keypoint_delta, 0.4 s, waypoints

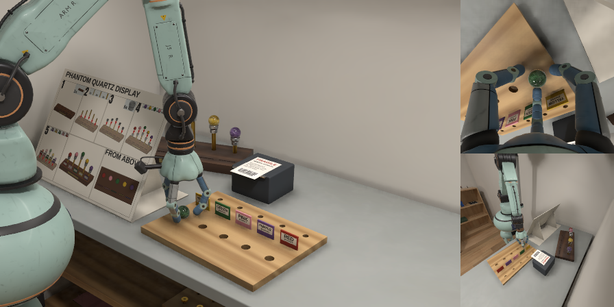R -104 650 1230, 0 100 0, 32 0 95, 47, tips 0 -32 146, 27 15 146, -27 16 146. Base. Camera 683, 0 38 92, 100 -1 0

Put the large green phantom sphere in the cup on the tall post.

R500500500506500519494500481t500507500i494497500m506497500 B499500500
